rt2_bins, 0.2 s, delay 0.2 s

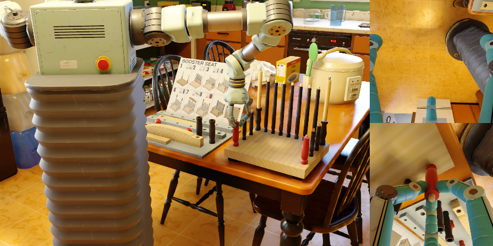R 199 -489 146, 0 -1 -100, 9 100 0, 15, tips 0 -15 145, 14 8 145, -13 8 145. L 510 255 464, 0 0 -100, 0 -100 0, 142, tips 0 82 147, 71 -41 147, -71 -41 147. Base. Camera -1241 -329 712, 93 2 -36, 2 -100 -2

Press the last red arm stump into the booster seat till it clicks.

0 128 128 133 128 128 128 252 128 107 140 152 142 147 105 142 147 128 128 128 128 128 128 0 128 128 128 128 128 128 128 128 128 128 128 128
